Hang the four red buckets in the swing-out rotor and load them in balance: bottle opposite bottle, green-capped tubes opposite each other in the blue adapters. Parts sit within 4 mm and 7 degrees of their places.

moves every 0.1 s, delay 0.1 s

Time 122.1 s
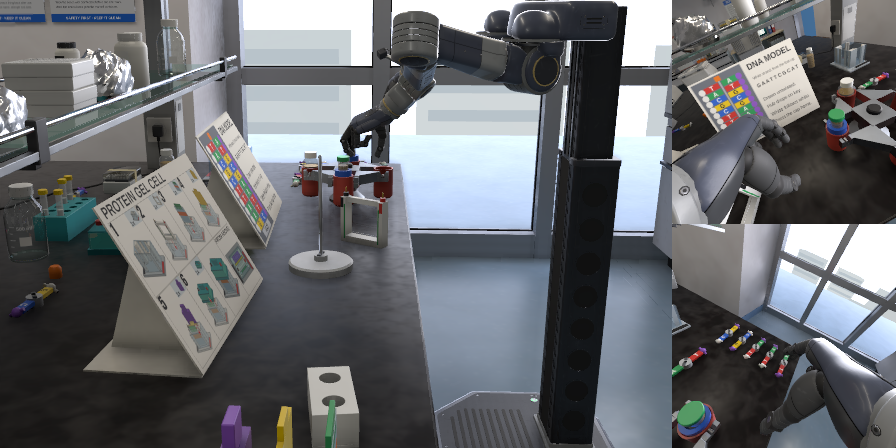C517 R535581820468595508496490599096t515488623i524606624m506606625r490540566l479539560e617537834 L514591712496595532599508489050t515486624i524421626m506420625r490460566l479461560e536519622

R503511479 L506498447500499501500e541507445
R503511480e479498501 L506498446500498501500e549518445
R503510481e478491501 L506498446e558519450
R503508484e480495500 L505498447500498500500e563509458
R502508487e483503500 L505498448500498501500e565494469
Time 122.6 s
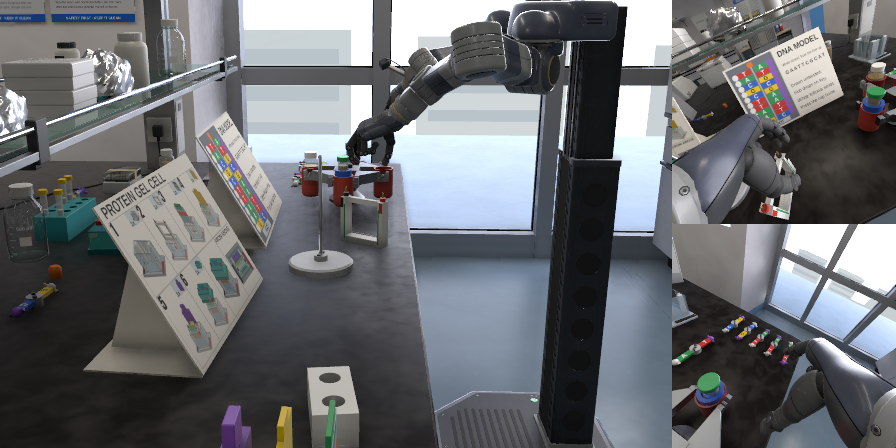C517 R536587809468595508495490599096t515488623i524606624m506606625r490540566l479539560e606537835 L517590682494595532599509492050t515486624i524421626m506420625r490460566l479461560e561523592

R502507490500500500500 L505499451500498501500e561483481
R502506492 L505500456e554486489
R502506494 L504502467500499500500e540497493
R501504496 L502503478e524500497
R500502498 L501502489500499500500e510499500
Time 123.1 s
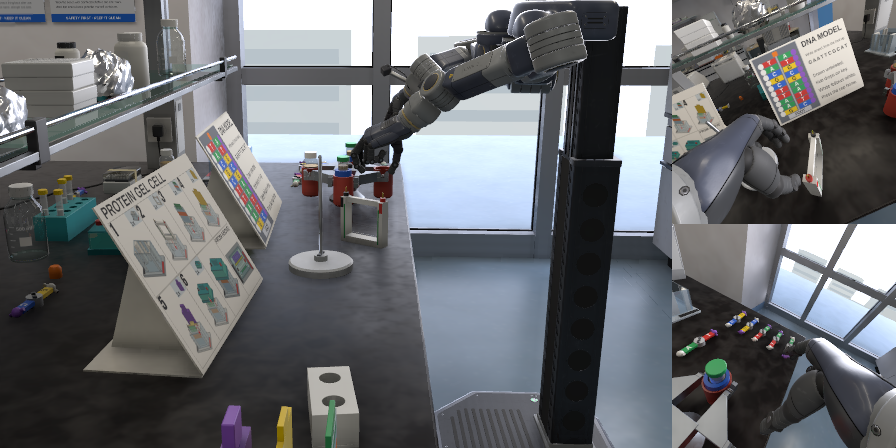C517 R537591804468594509496489599096t515488623i524606624m506606625r490540566l479539560e600539834 L519591660492594532599510495050t515486624i524421626m506420625r490460566l479461560e592519582

Le501498501
hold
hold
hold
hold
L501500500
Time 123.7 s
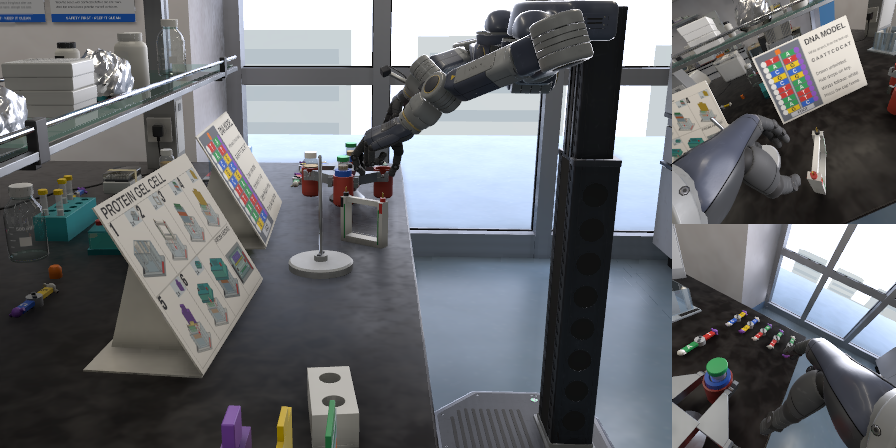C517 R537591804469595509496490599096t515488623i524606624m506606625r490540566l479539560e599539834 L519591658492595532599510496050t515486624i524421626m506420625r490460566l479461560e595518582

R501500501
L501500501
hold
hold
hold
Le501504499
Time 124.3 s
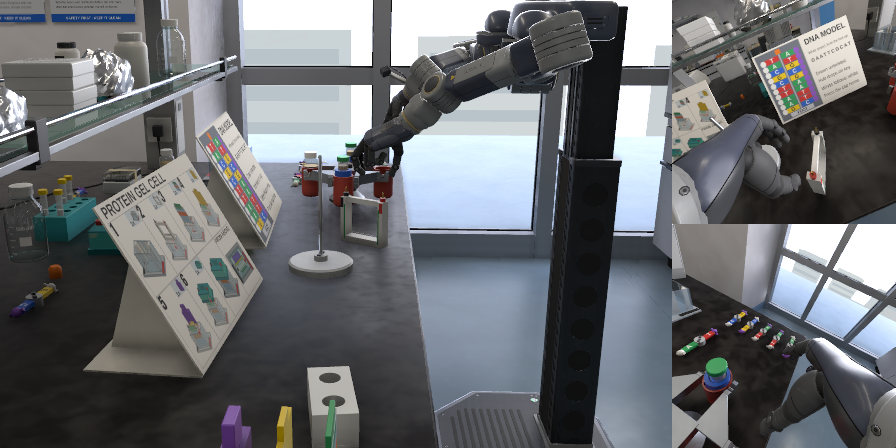C517 R537591804469595509496489599096t515488623i524606624m506606625r490540566l479539560e599539834 L519591658492594532599510496050t515486624i524421626m506420625r490460566l479461560e595519582

Le503513497
Le505520496
hold
Le501507499
hold
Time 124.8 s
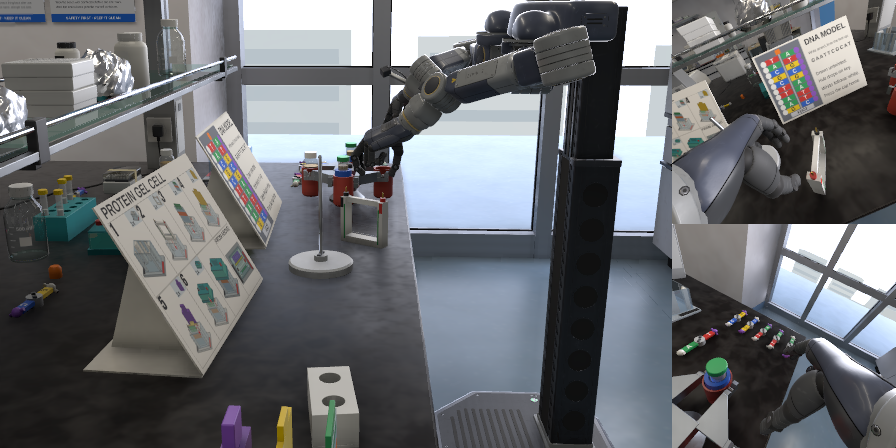C517 R537591804469595509496490599096t515488623i524606624m506606625r490540566l479539560e599540834 L519591658492594532599510496050t515486624i524421626m506420625r490460566l479461560e596525580

hold
hold
B500499500
B499495500
B499491501
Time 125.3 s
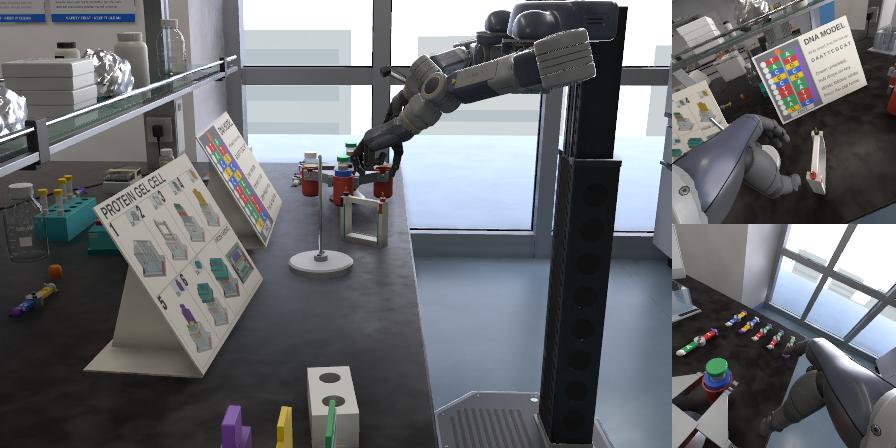C517 R537591804469595509496489599096t515488623i524606624m506606625r490540566l479539560e599539834 L519591658492594532599510496050t515486624i524421626m506420625r490460566l479461560e596526580

B499487502
R502500502 B498483503
B497479503
L501499501 B497475503
B497472504
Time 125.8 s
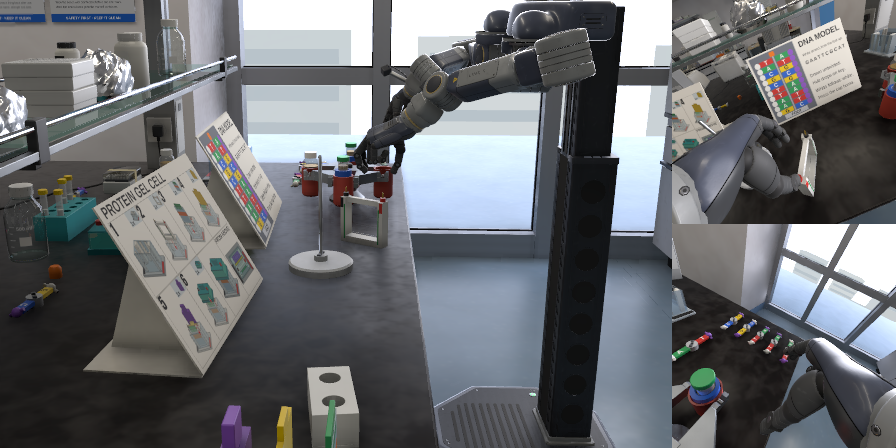C517 R538591812468595508495489599096t515488623i524606624m506606625r490540566l479539560e600539842 L521591666492594532599510497050t515486624i524421626m506420625r490460566l479461560e599525588

B497468505
B496464505
B495460505
B495457506
B495454507
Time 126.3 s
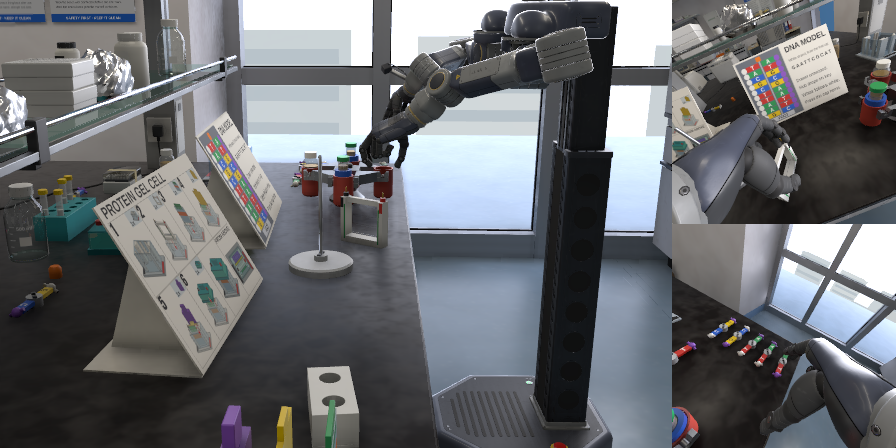C517 R539591830468595508493489599096t515488623i524606624m506606625r490540566l479539560e600539860 L525591684491594532599510498050t515486624i524421626m506420625r490460566l479461560e604525606

B495451507
B494448507
B494445507
B493443508
B493441508
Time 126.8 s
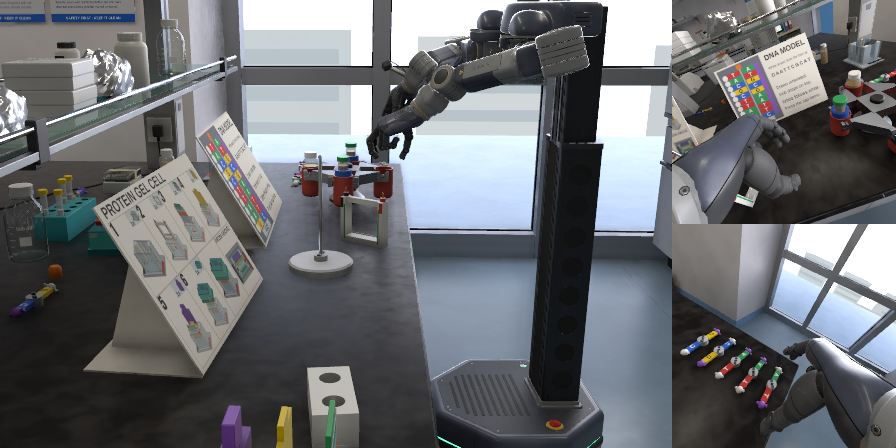C517 R539591856468595507490489599096t515488623i524606624m506606625r490540566l479539560e600539887 L530591710490594531599510501050t515486624i524421626m506420625r490460566l479461560e611525634

B493438509
B493436509
B493435509
B493433509
B493431510
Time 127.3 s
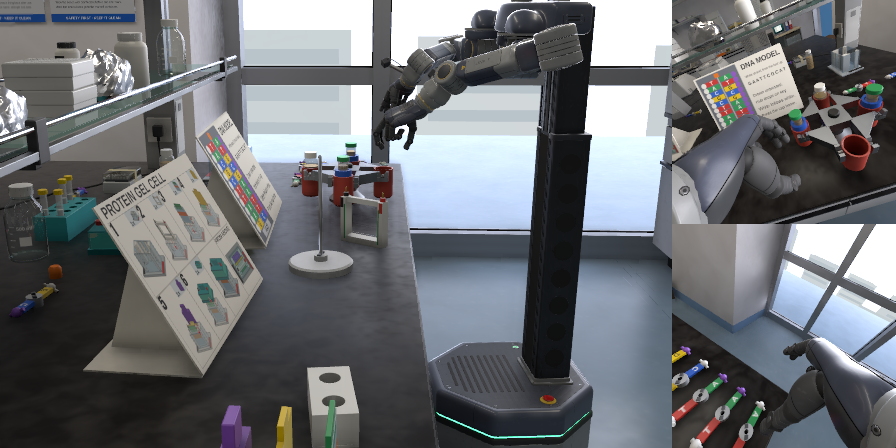C517 R540591889468595506487489599096t515488623i524606624m506606625r490540566l479539560e599539921 L535591742489594531599510505050t515486624i524421626m506420625r490460566l479461560e619525668

B492430510
B492430510
B492430510
B492429510
B492429509
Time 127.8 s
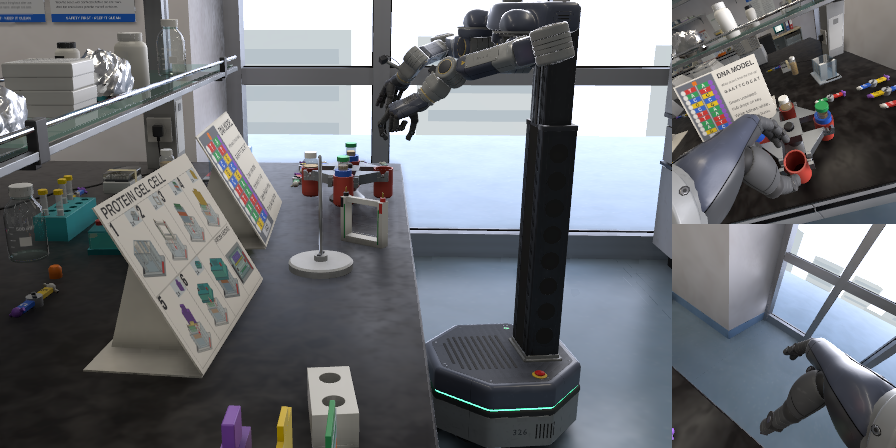C517 R539591924468595504483490598096t515488623i524606624m506606625r490540566l479539560e597539959 L540591777488594530599510509050t515486624i524421626m506420625r490460566l479461560e626525706

B493429509
B493429510
B492429510
B492430510
B492432510
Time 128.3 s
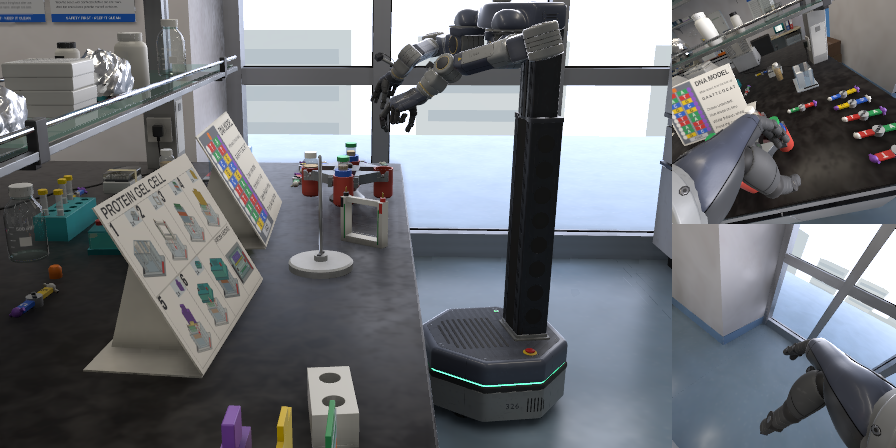C517 R536591961468595503479490597096t515488623i524606624m506606625r490540566l479539560e593539997 L542591814487595530599510512050t515486624i524421626m506420625r490460566l479461560e631525746

B493433509
B493435509
B493436509
B493438509
B493440508
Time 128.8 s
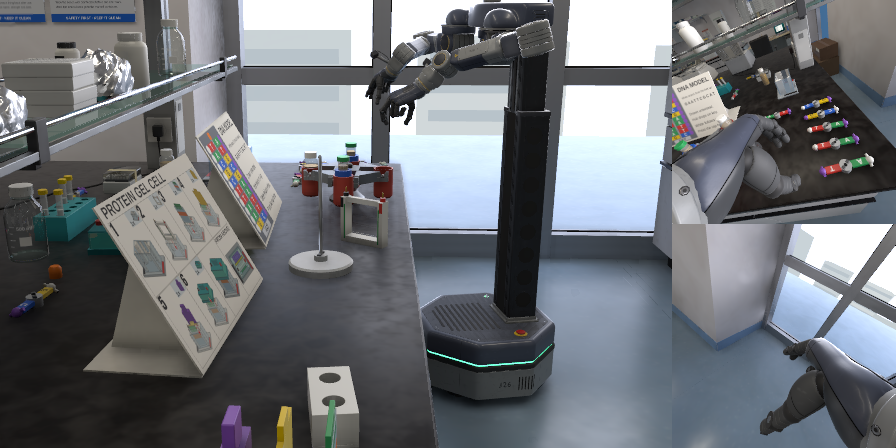C517 R532591994467595502476490596096t515488623i524606624m506606625r490540566l479539560e588539999 L544591847486595529598510516050t515486624i524421626m506420625r490460566l479461560e636525783

B494443508
B494445508
B494448507
B494451507
B495454506
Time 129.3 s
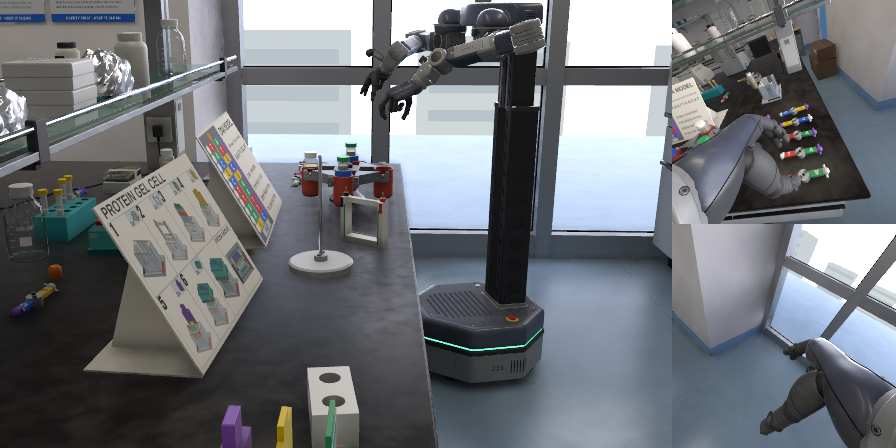C517 R529591999467595501473490596096t515488623i524606624m506606625r490540566l479539560e583539999 L545591876485595529598510519050t515486624i524421626m506420625r490460566l479461560e638525815

B495457506
B496460506
B496464505
B496468504
B497471504
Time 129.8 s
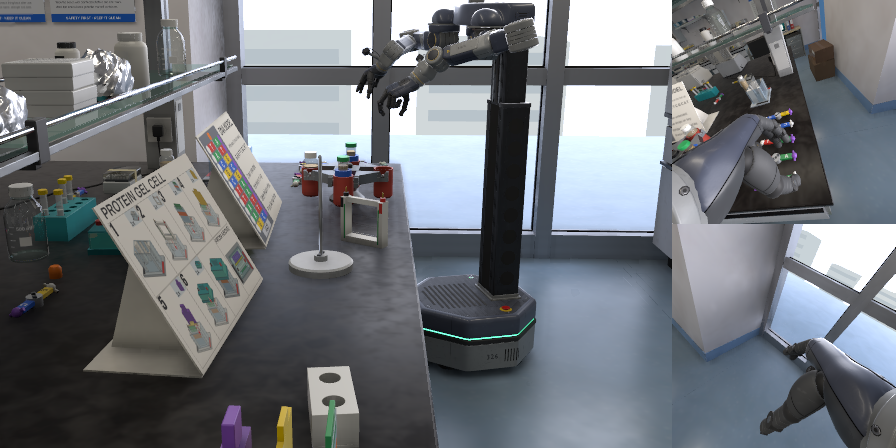C517 R525591999467595500471490595096t515488623i524606624m506606625r490540566l479539560e578539999 L544591896484595528597510521050t515486624i524421626m506420625r490460566l479461560e639525838

B497475504
B497479503
B498483502
B499487502
B499491501
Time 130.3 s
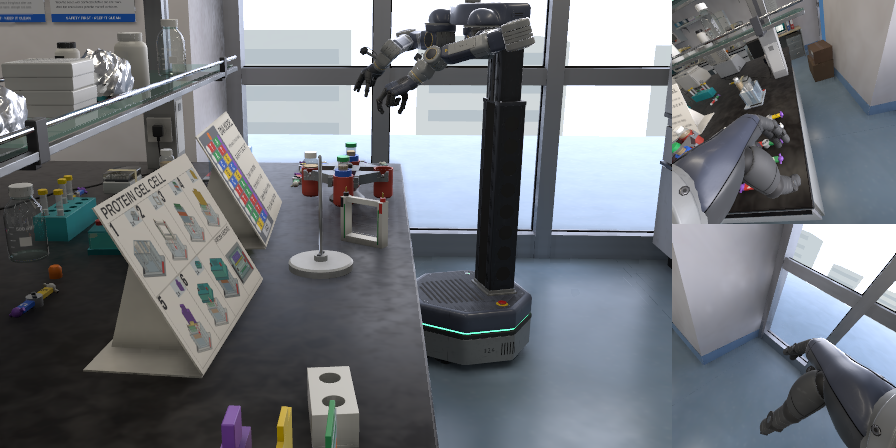C517 R523591999467595500470490595096t515488623i524606624m506606625r490540566l479539560e576539999 L544591907484595528597510522050t515486624i524421626m506420625r490460566l479461560e639525852

B499495501
B501498501
B505498502
B509494505
B515490508
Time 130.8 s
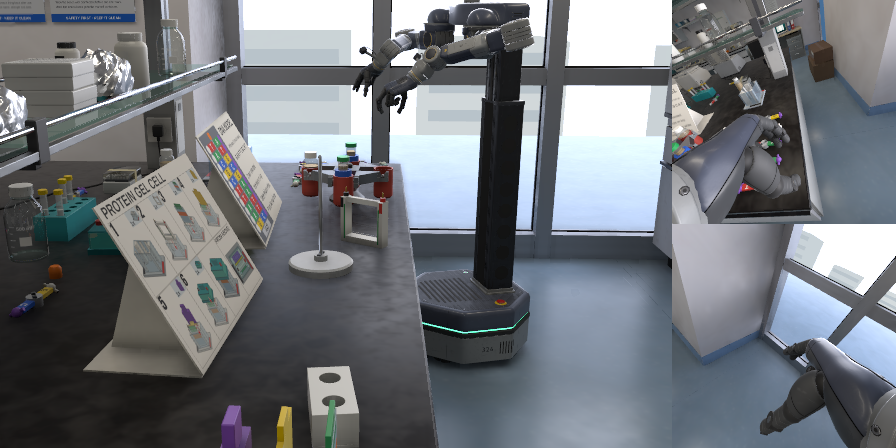C517 R522591999467594500469489594096t515488623i524606624m506606625r490540566l479539560e574539999 L544591908483594528597510523050t515486624i524421626m506420625r490460566l479461560e639525854

B520487511
B525484514
B530480517
B535477519
B539475521
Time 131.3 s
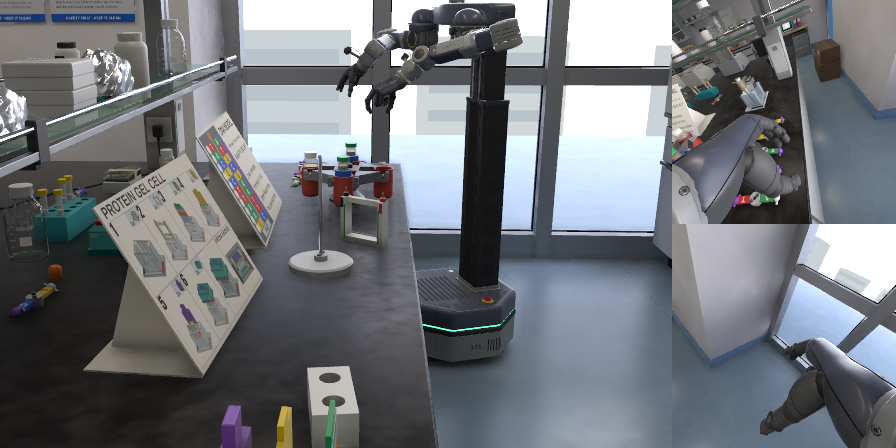C517 R503591999467594498464489593096t515488623i524606624m506606625r490540566l479539560e555539999 L532591910482594527596510528050t515486624i524421626m506420625r490460566l479461560e631525860

B542473523
B546470525
B550468527
B553467529
B555466530
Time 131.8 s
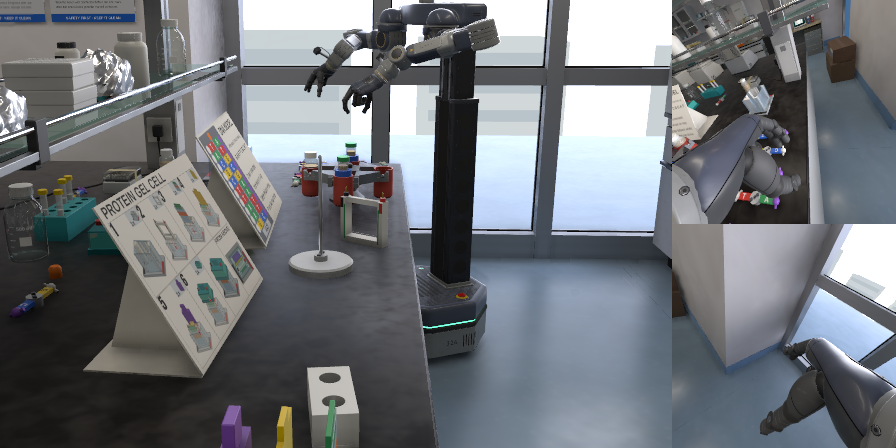C517 R468591999468594495455489589096t515488623i524606624m506606625r490540566l479539560e517539999 L511591910479594526592510537050t515486624i524421626m506420625r490460566l479461560e615525870

B557464531
B558463532
B560462533
B561462533
B560462533
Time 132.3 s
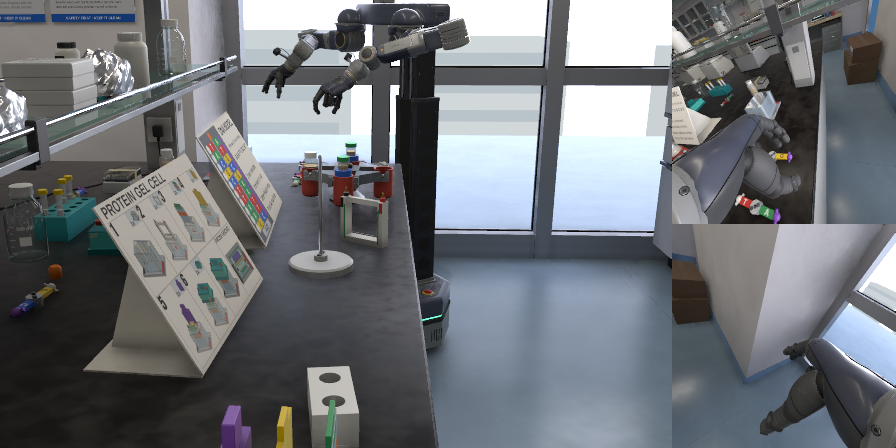C517 R424591999469595491445490583096t515488623i524606624m506606625r490540566l479539560e467539999 L484591907477594523587510548050t515486624i524421626m506420625r490460566l479461560e593525880

B560462533
B560462533
B558463532
B556465531
B554466530
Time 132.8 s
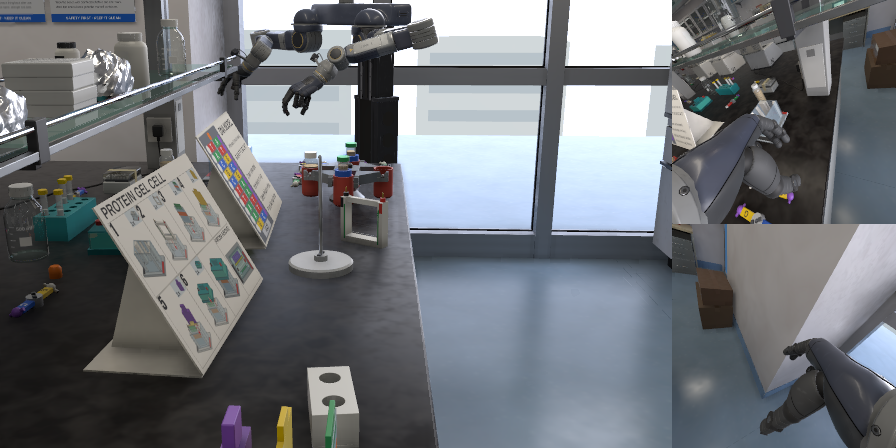C517 R381591999470595487435490575096t515488623i524606624m506606625r490540566l479539560e416539999 L458591901474595520580510559050t515486624i524421626m506420625r490460566l479461560e569525888

B552467528
B548469527
B545471525
B541473523
B537476520
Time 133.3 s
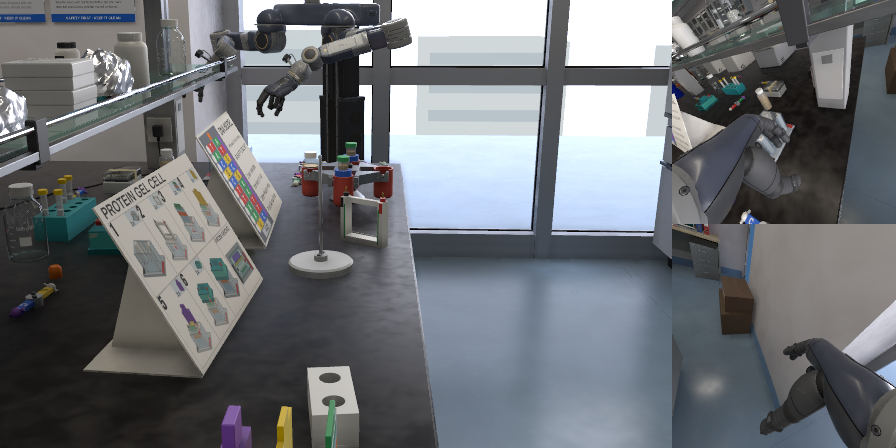C517 R347591999472595484427490568096t515488623i524606624m506606625r490540566l479539560e374539999 L436591894472595517574510567050t515486624i524421626m506420625r490460566l479461560e548525892

B533479518
B528482515
B523485513
B518488510
B513491507
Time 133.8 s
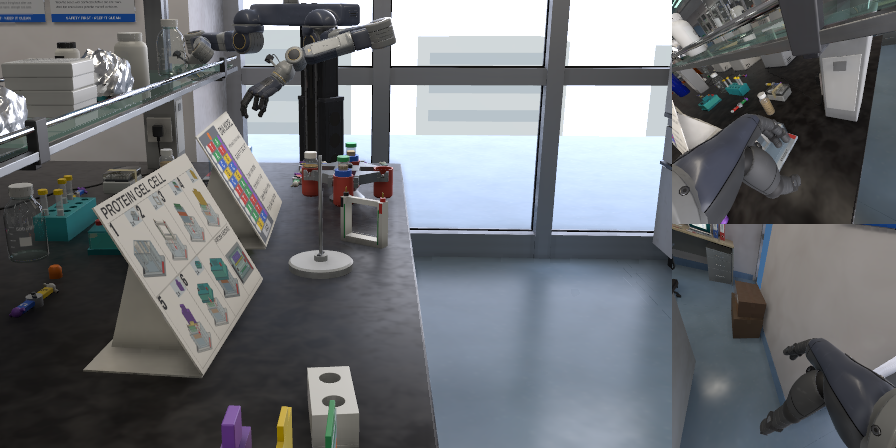C517 R328591999473595482423490563096t515488623i524606624m506606625r490540566l479539560e349539999 L424591888471595515570510571050t515486624i524421626m506420625r490460566l479461560e535525894

B508495504
hold
hold
hold
Le502510500
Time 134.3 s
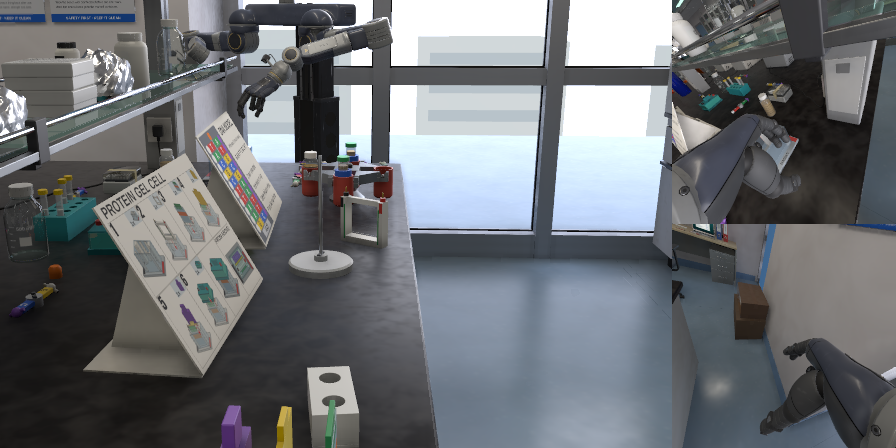C517 R325591997473595482422489562096t515488623i524606624m506606625r490540566l479539560e343539999 L423591887471594515569510572050t515486624i524421626m506420625r490460566l479461560e532525894

Le504523501
Le506534502
Le505537505
Le503537506
Le501538507
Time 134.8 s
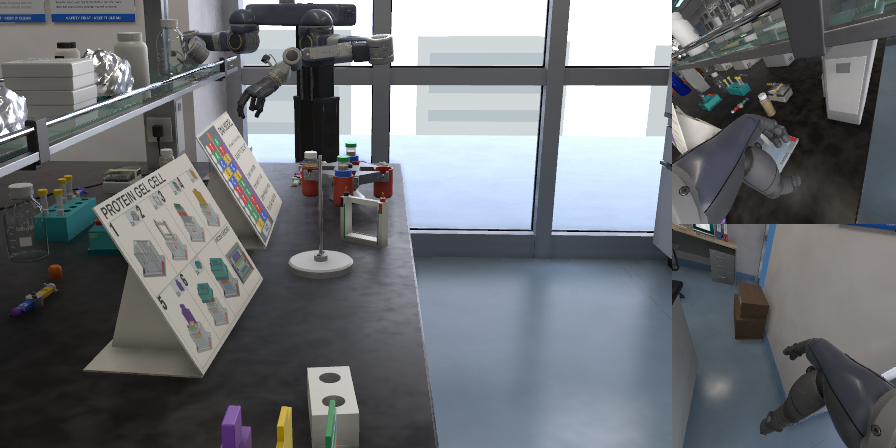C517 R325591996473595482422490562096t515488623i524606624m506606625r490540566l479539560e343540999 L422591887471594515569510572050t515486624i524421626m506420625r490460566l479461560e535538895

Le499539508
Le496539509
Le496529507
hold
hold
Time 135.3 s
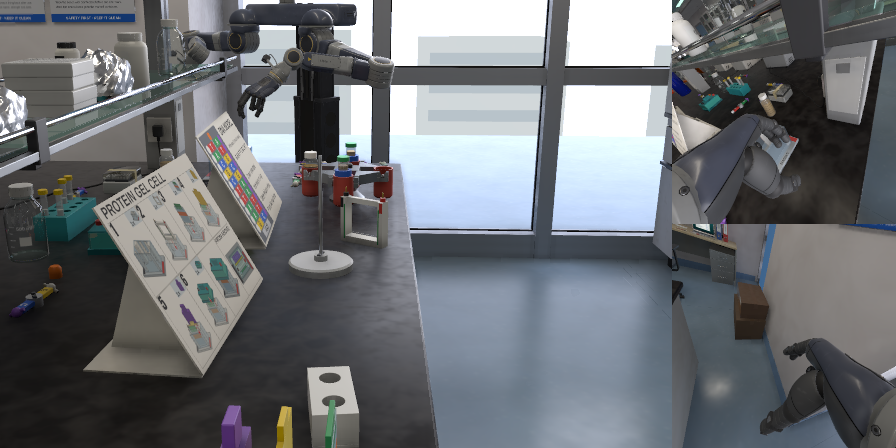C517 R325591997473595482422490562096t515488623i524606624m506606625r490540566l479539560e343539999 L422591887471594515569510572050t515486624i524421626m506420625r490460566l479461560e534558900

hold
L497501491502500503500
L492503480505499506500
L487504468508499509500
L483506458510499511500
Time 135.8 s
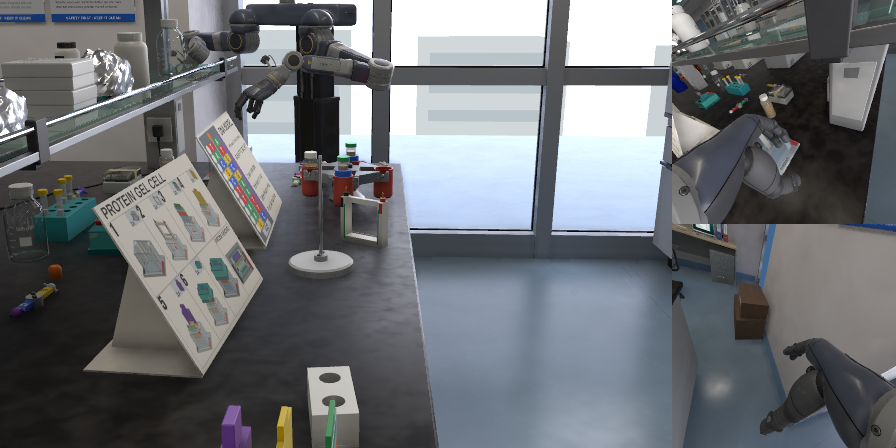C517 R325591997473595482422490562096t515488623i524606624m506606625r490540566l479539560e343539999 L419592881465592520568510573050t515486625i524421626m506420625r490460566l479461560e533560900

L480507453511499513500
L479508451511498514500
L479509451511497514500
L479509451510496513500e469522489
L479511452509496512500e465520488
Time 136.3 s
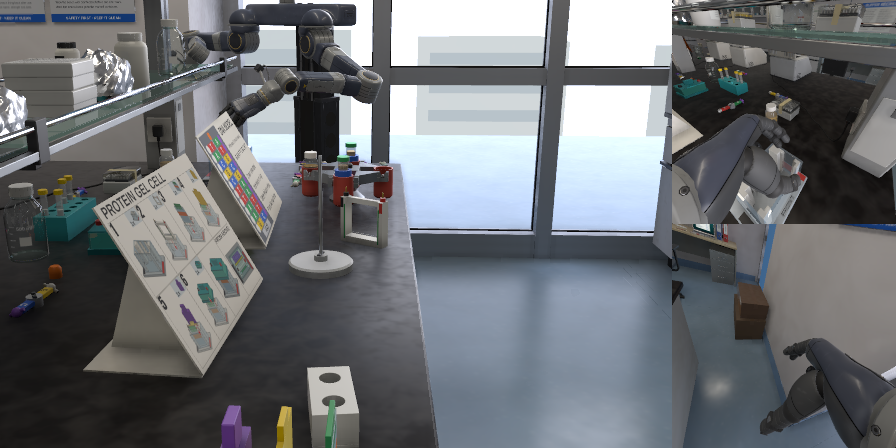C517 R325591996473595482422489562096t515488623i524606624m506606625r490540566l479539560e343539999 L407596855444574536563510577050t515486625i524421626m506420625r490460566l479461560e522570895

L479512452509495512500e462519489
L478513453508493511500e460516489
L478514454506491510500e459512489
L477516456505490509500e457508490
L476516458504489507500
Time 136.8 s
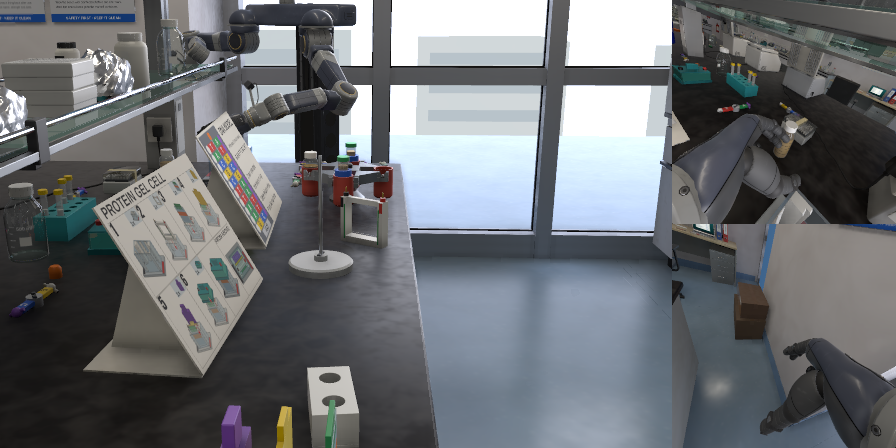C517 R325591996473595482422489562096t515488623i524606624m506606625r490540566l479539560e343540999 L394603828426555538551510585050t515486625i524421626m506420625r490460566l479461560e501578888

L472516465503489505500
L469514473502490504500
L473509484501492503500
L480504493500495501500
L490501498
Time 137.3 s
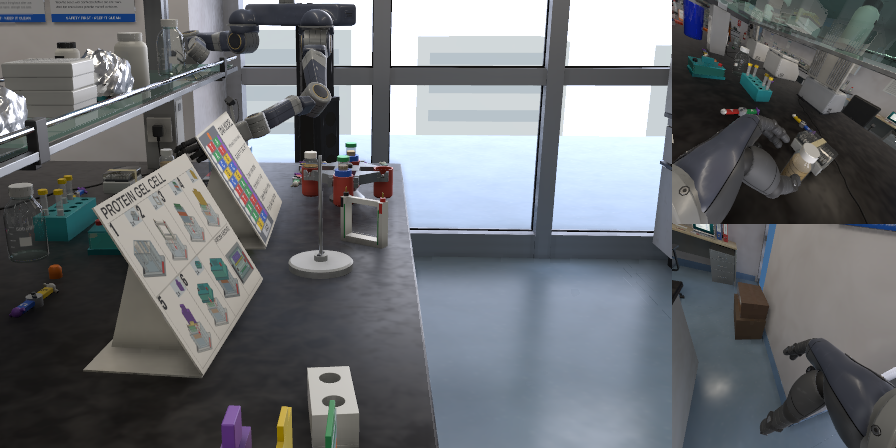C517 R324591996473595482422490562096t515488623i524606624m506606625r490540566l479539560e343539999 L379610812416546528536508593050t515486625i524421626m506420625r490460566l479461560e478579885

L497499500
L501499501500499500500
hold
L500499501
hold
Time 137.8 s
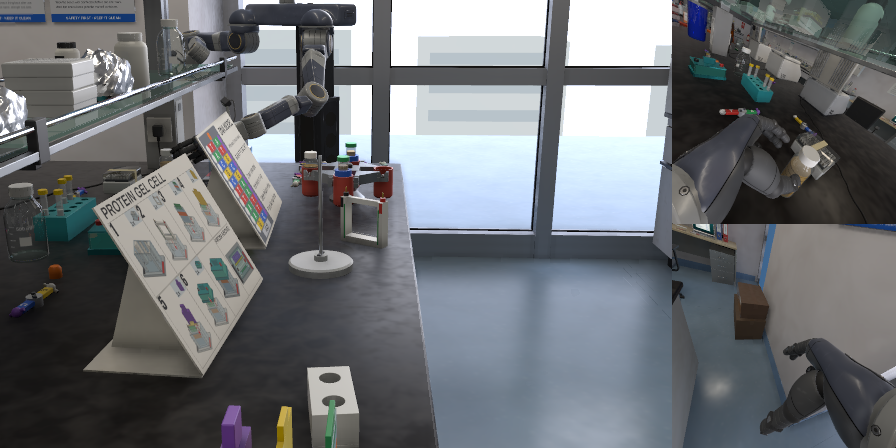C517 R325591997473595482422489562096t515488623i524606624m506606625r490540566l479539560e343539999 L377610812416547527534509594050t515486625i524421626m506420625r490460566l479461560e475579884

hold
L496499503501500500500
L490500505
L486500506502500499500
L485500506503500499500t500496500i500504500m500504500
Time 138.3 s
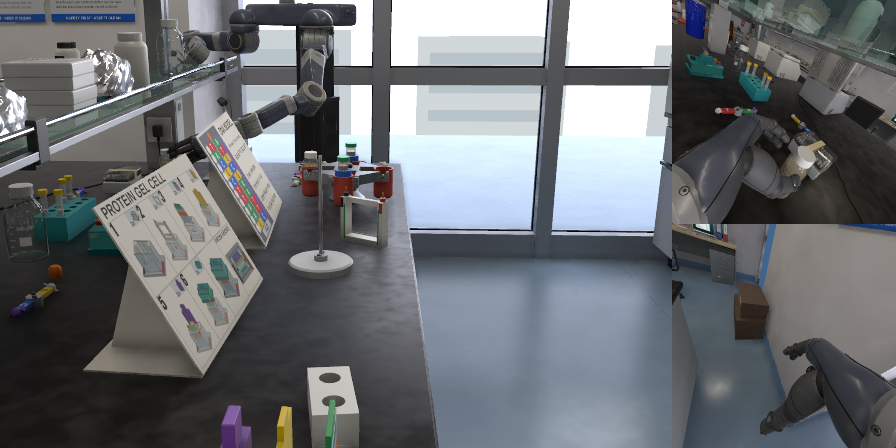C517 R325591997473595482422489562096t515488623i524606624m506606625r490540566l479539560e343539999 L374610813416547527534507594050t515486625i524421626m506420625r490460566l479461560e474578884

L485500507502500499500t500495500i500505500m500505500
L487499506502500499500t500495500i500505500m500505500
L491499504t500495500i500506500m500505500
L496499503t500496500i500506500m500505500
L499499502t500496500i500506500m500505500
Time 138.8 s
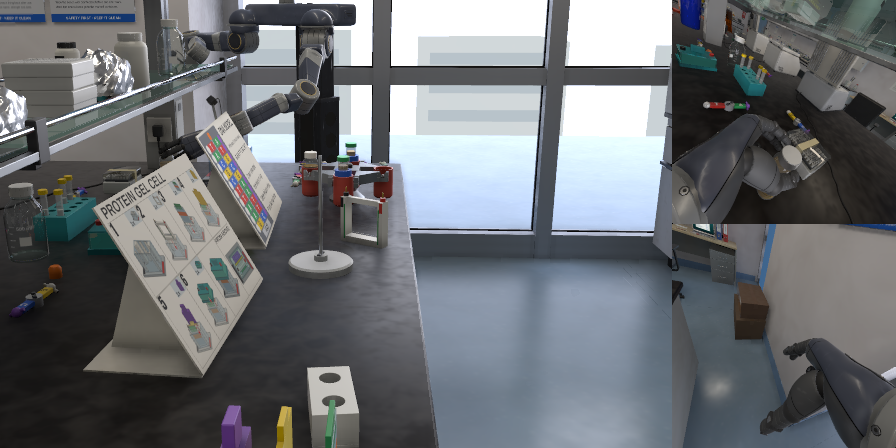C517 R325591997473595482422490562096t515488623i524606624m506606625r490540566l479539560e343539999 L367611815417547529535503594038t515480625i524428626m506427625r490460566l479461560e469576884

Lt500496500i500506500m500505500
Lt500499500i500501500m501500500
Lt501484496i499508498m500507497r500500499l500499499
Lt503467489i498515495m499514494r500500497l500500497
Lt505457481i497523492m499520491l501500497
Lm499520491r500500497l501500497
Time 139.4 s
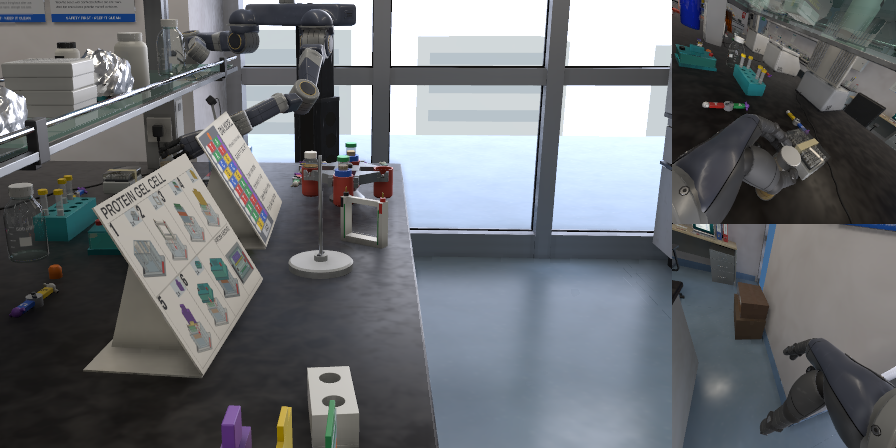C517 R325591997473595482422490562096t515488623i524606624m506606625r490540566l479539560e343539999 L367611815417547529535503594030t515476624i524432626m506431625r490460565l479461559e468576884

Lt505458481i496524492m499522491r500500497l501499497
L501498501i496524491r500500497e500496497
L501496501r500500497l500500498
L501495501r500500497l500500498
L500493501
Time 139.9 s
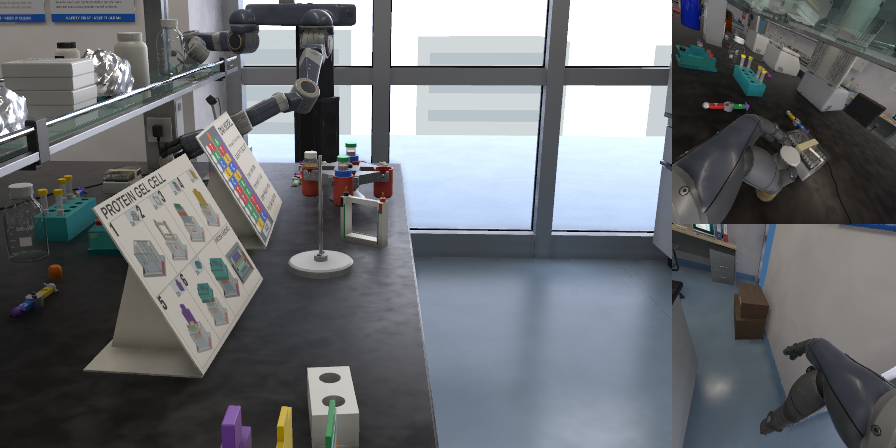C517 R325591997473595482422490562096t515488623i524606624m506606625r490540566l479539560e343539999 L367610815417547529534503594028t515475624i523432626m506431625r490460560l479460554e469576883

Lt505461483i498523491m499520491r500499498l500499498
Lt504469489i499519494m499516494r500499498l500499498
Lt504470489i499518494
Lt504466486i498520493m499517493r499499499l500499499
L501498501t505461484i497522492m499519492
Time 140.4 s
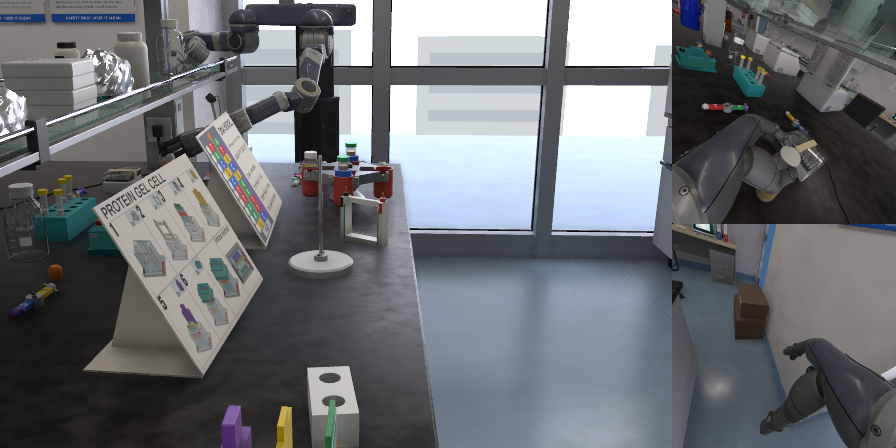C517 R325591997473595482422490562096t515488623i524606624m506606625r490540566l479539560e343539999 L366609815417547529535503594029t515475624i524432626m506432625r491459557l479459552e470575883

Lt505458481i497524491m499521491r499498499
L507498501
L517498500
L530498498500499500500
L541497497
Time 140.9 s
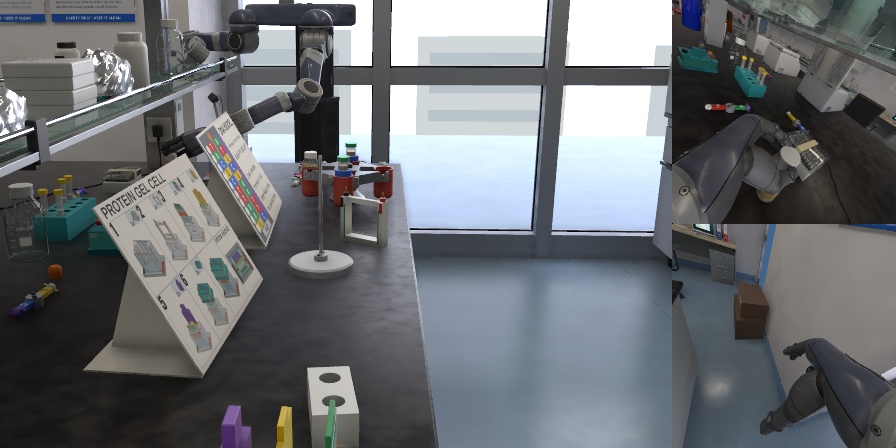C517 R324591997473595482422490562096t515488623i524606624m506606625r490540566l479539560e343539999 L369609815417547529534503594028t515475624i524432626m506432625r490458556l478458551e473576883

L549494496500498500500
L552491496500497500500e542503506
L553487497501497500500e542499507
L552482498501496500500e540498509
L549477498500495500500e538495510
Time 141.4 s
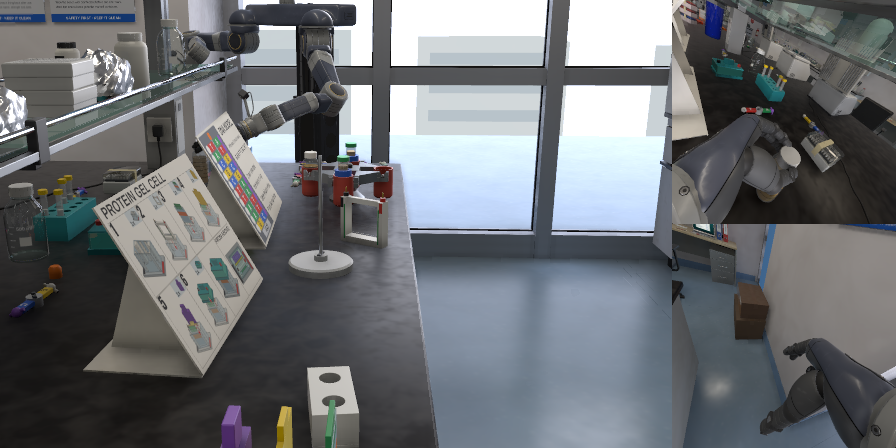C517 R325591996473595482422490562096t515488623i524606624m506606625r490540566l479539560e343540999 L395605812415547525530503596028t515475624i524432626m506432625r490458556l478458551e495579886

L547472497500495500500e536491509
L544468497500495500500e533487508
L541465497500494500500e531484508
L540463496500493501500e529482507
L541464495500493500500
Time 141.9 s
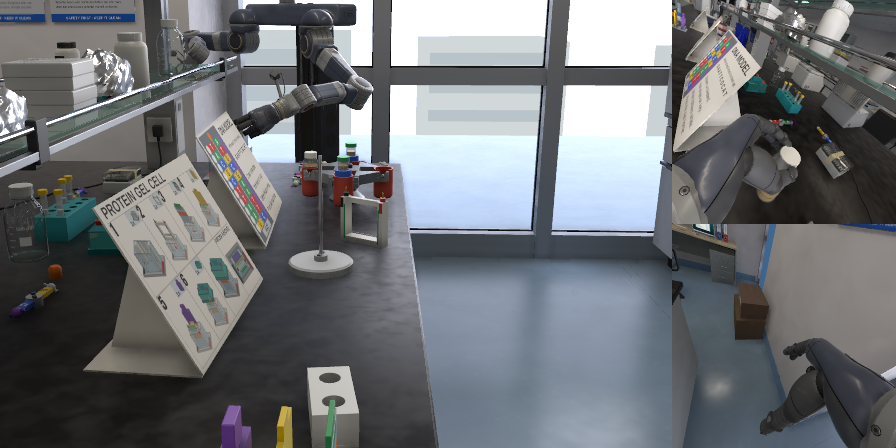C517 R325591996473595482422489562096t515488623i524606624m506606625r490540566l479539560e343539999 L421590810413547515519502598028t515475624i524432626m506432625r490458556l478458551e515573892

L542466494500492500500
L544470493500491500500
L546474491500491500500e521486512
L548478489500491501500e518488512
L549483488500490501500e515491512
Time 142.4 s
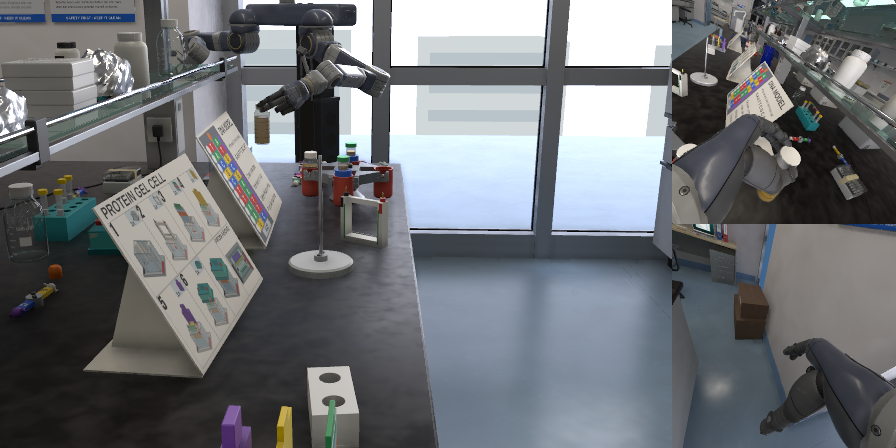C517 R325591996473595482422489562096t515488623i524606624m506606625r490540566l479539560e343539999 L445573805412547501502502600028t515475624i524432626m506432625r490458556l478458551e530564898

L550488487500489500500e513493512
L551493486500489500500e511494510
L551496485499489500500
L550499484499489500500
L550501484500488500500
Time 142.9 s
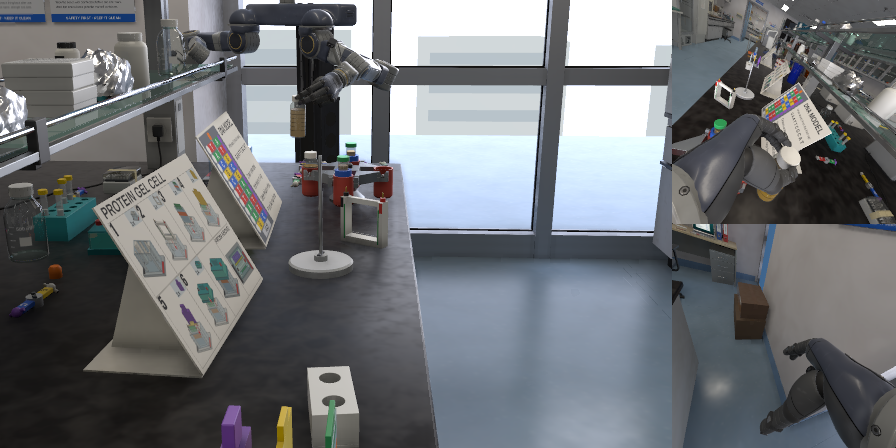C517 R325591996473595482422489562096t515488623i524606624m506606625r490540566l479539560e343539999 L473568796413547483482503598028t515475624i524432626m506432625r490458556l478458551e537561904

L550501484500488500500e504496503
L550500484500488500500e504493501
L549500485500489500500e502494499
L550500485500489499500
L549503485500488500500
